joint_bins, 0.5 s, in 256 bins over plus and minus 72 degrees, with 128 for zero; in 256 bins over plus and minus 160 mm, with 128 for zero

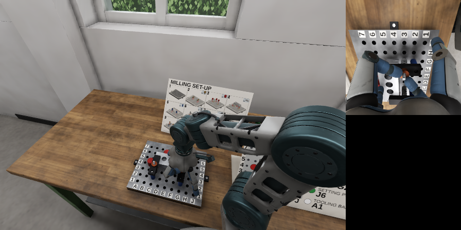R joints -6 -56 -10 139 1 50 -74, 338 226 938, 2 0 -100, -71 70 -1, 13, tips 0 -16 127, 98 0 156, 0 17 127, -98 0 155. Torso joints 575. Base. Head 14 43. Camera 19 183 1553, 71 18 -68, 25 -97 0

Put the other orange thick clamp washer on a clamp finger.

128 128 127 128 128 129 128 0 128 128 128 128 128 128 128 128 128 128 128 128 128 128 128 128 128 128
